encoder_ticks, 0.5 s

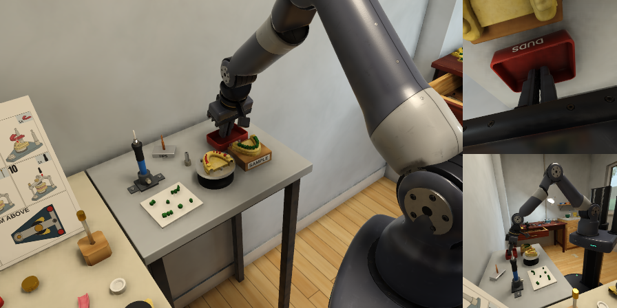R joints 27 55 76 2 29 -5, 590 -269 27, 31 -14 -94, 41 91 0, 6. Torso joints 543. Base. Camera 127 452 599, 42 -68 -60, -87 -49 -5
2359,2676,2908,2071,2377,1993,6,543,0,0,2048

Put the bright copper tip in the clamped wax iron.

2358,2673,2909,2070,2381,1995,22,543,0,0,2048
